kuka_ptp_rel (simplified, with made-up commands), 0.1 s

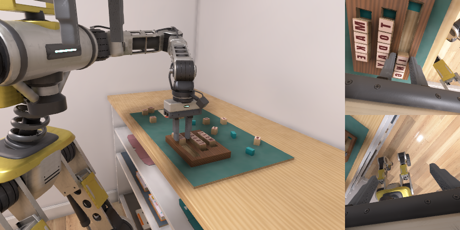R joints 150 44 -108 113 -42 98 -115, 301 -163 361, 0 0 -100, 0 -100 0, 110. L joints 96 52 -111 123 -95 75 20, 358 189 53, 0 0 -100, -77 -63 0, 30. Torso joints 369. Base. Camera 499 -483 365, -24 91 -33, 97 26 2

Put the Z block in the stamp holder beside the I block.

L: PTP_REL {A1 0.65, A2 0.75, A3 0.51, A4 -0.31, A5 0.96, A6 0.72, A7 0.03}
